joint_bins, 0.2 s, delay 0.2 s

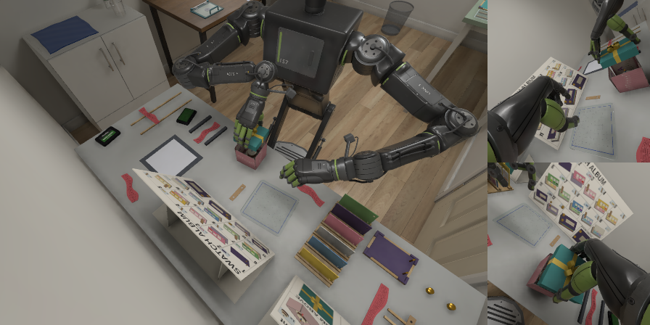R joints 74 20 -81 132 43 -111 97, 364 -16 149, 1 0 -100, 100 1 1, 95, tips 14 -11 123, 20 100 126, 4 98 126, -13 98 123, -28 96 107. L joints 56 70 -62 109 119 -38 -48, 465 186 169, 20 -38 -90, -39 82 -43, 26, tips 15 -18 124, 15 -75 126, 6 -44 74, -10 -40 66, -21 -39 59. Torso joints 448. Base. Camera 848 280 838, -45 -31 -84, -54 84 -3

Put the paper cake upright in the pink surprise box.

127 127 128 127 127 128 128 211 129 128 128 128 128 128 128 128 128 128 129 128 128 128 128 127 128 128 128 129 128 127 69 128 128 128 128 128 128 128 128 128 128 128 128 128 128 128 128 128 128 128
